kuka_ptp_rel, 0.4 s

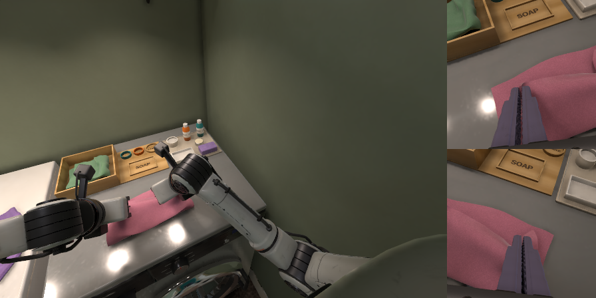R joints 24 3 -31 109 3 -91 20, 547 -60 56, 61 14 -78, 23 -97 0, 2. L joints 88 34 -109 112 -140 62 -96, 546 88 56, 61 -13 -78, -22 -98 0, 4. Torso joints 396. Head -27 40. Camera 146 -39 524, 68 -35 -64, -46 -89 0

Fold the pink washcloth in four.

R: PTP_REL {A1 1.23, A2 -0.60, A3 0.52, A4 -4.44, A5 0.98, A6 1.14, A7 -0.58}
R: GRIP(1.6)
L: PTP_REL {A1 -0.82, A2 -1.53, A3 -0.15, A4 -4.47, A5 3.10, A6 -2.24, A7 -2.76}
L: GRIP(2.7)
